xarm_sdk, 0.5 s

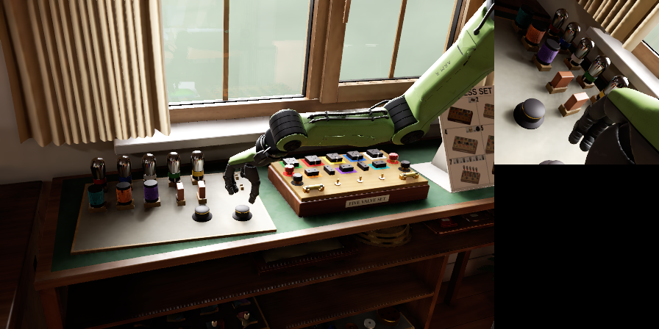R 455 -466 73, 0 -4 -100, 49 -87 4, 44, tips 15 17 125, 23 76 125, 6 77 126, -10 40 66. Base. Camera 737 379 569, -29 -86 -43, -95 31 3
arm.set_servo_cartesian([455.3, -465.7, 73.1, 177.8, 1.2, 29.2])
arm.set_gripper_position(393)
arm.move_thumb(14.6, 17.2, 124.6)
arm.move_index(23.5, 76.2, 125.4)
arm.move_middle(6.2, 76.8, 125.6)
arm.move_ring(-9.6, 39.9, 65.7)
base.move(0.0, 0.0, 0.0)

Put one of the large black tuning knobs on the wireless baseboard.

arm.set_servo_cartesian([454.1, -466.1, 68.3, 178.1, 1.0, 29.0])
arm.set_gripper_position(389)
arm.move_thumb(14.7, 17.7, 124.5)
arm.move_index(23.7, 75.7, 125.6)
arm.move_middle(6.2, 76.0, 125.6)
arm.move_ring(-9.7, 39.9, 65.8)
